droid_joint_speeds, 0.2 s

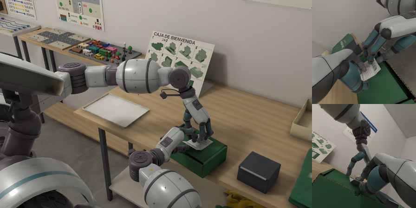R joints 88 33 -85 123 -33 -88 88, 727 17 110, 81 1 -58, 58 -2 81, 19, tips 21 38 153, 30 77 155, 6 78 155. L joints 112 36 -80 88 96 -66 -36, 798 48 97, 6 10 -99, -12 99 10, 34, tips 21 -31 153, 30 -85 154, 6 -86 154. Torso joints 366. Base. Camera 8 -675 898, 54 66 -52, 77 -63 -1

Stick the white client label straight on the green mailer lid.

[-0.01, 0.00, 0.00, 0.02, -0.01, -0.02, -0.01, 0.84, 0.000, 0.000, 0.000, 0.000, 0.000, 0.000, 0.000, 0.000, 0.000, 0.00, 0.00, 0.00, 0.00, 0.00, 0.00, 0.00, 0.64, 0.000, 0.000, 0.000, 0.000, -0.001, 0.005, 0.000, 0.000, 0.000, 0.000, 0.000, 0.000, 0.00]
